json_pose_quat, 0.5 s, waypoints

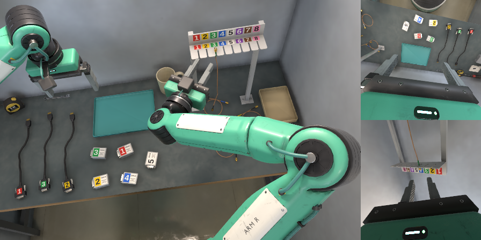R 606 -352 402, 82 -57 -1, 57 82 0, 31. L 561 -5 445, 0 0 -100, 0 100 0, 110. Camera 97 -298 1046, 48 4 -88, -11 -99 -10
{"right": {"position": [0.606, -0.352, 0.402], "rotation": [0.672, 0.210, 0.678, -0.211], "gripper": 0.031}, "left": {"position": [0.561, -0.005, 0.445], "rotation": [0.001, 0.000, -1.000, -0.001], "gripper": 0.110}}

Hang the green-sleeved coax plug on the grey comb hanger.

{"right": {"position": [0.574, -0.330, 0.403], "rotation": [0.671, 0.211, 0.678, -0.213]}, "left": {"rotation": [0.000, 0.000, -1.000, 0.000]}}
